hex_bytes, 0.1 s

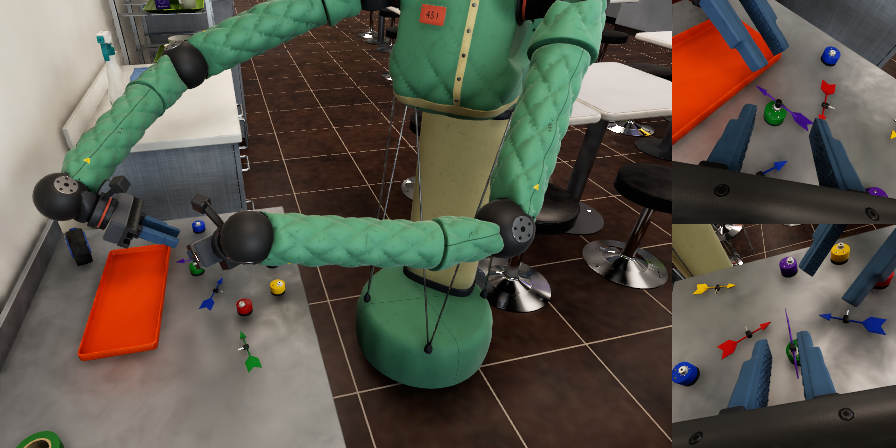R -334 544 735, 80 57 18, 23 0 -97, 24. L -255 543 695, -56 57 60, 73 0 68, 48. Camera 639, 0 57 82, 100 0 0

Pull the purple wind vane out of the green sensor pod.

7F98008148017F3805C88800800800800800800900
